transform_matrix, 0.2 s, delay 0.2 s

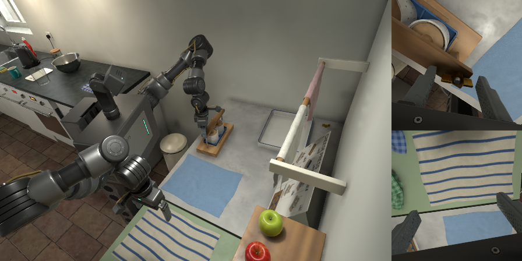R 360 -331 331, 0 0 -100, -98 18 0, 110. L 369 243 168, -1 1 -100, 18 -98 -1, 58. Base. Camera 710 -655 1026, -30 69 -66, 95 28 -14
right matrix: -0.183 -0.983 0.002 0.360 -0.983 0.183 0.002 -0.331 -0.002 -0.001 -1.000 0.331; gripper: 0.110
left matrix: 0.984 0.177 -0.007 0.369 0.177 -0.984 0.007 0.243 -0.005 -0.008 -1.000 0.168; gripper: 0.058
base: 0.000 0.000 0.000

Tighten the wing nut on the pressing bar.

right matrix: -0.183 -0.983 0.002 0.360 -0.983 0.183 0.001 -0.331 -0.001 -0.001 -1.000 0.332
left matrix: 0.985 0.173 -0.007 0.370 0.173 -0.985 0.007 0.243 -0.006 -0.008 -1.000 0.166; gripper: 0.043
